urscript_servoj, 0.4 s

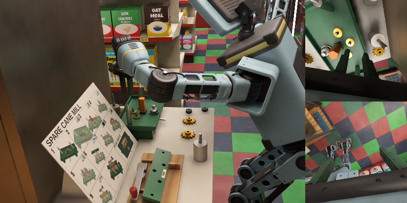R joints 42 130 26 121 -35 97 -140, 293 -318 299, 0 0 -100, 0 -100 0, 110. L joints 132 45 -85 84 -83 105 -68, 567 297 152, 0 1 -100, 95 -32 0, 31. Torso joints 366. Base. Camera -130 1450 741, 40 -80 -44, -91 -42 -7
servoj([0.7386, 2.2742, 0.4586, 2.1032, -0.6170, 1.6996, -2.4483]) # right
rq_move(0) # right
servoj([2.3120, 0.7796, -1.4749, 1.4590, -1.4443, 1.8384, -1.1885]) # left
rq_move(183) # left
set_torso([0.366])
set_base([0.000, 0.000, 0.0000])

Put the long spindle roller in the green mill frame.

servoj([0.7437, 2.2768, 0.4627, 2.0948, -0.6120, 1.7076, -2.4502]) # right
servoj([2.3298, 0.6585, -1.4852, 1.1953, -1.4883, 1.8478, -1.7740]) # left
set_torso([0.363])
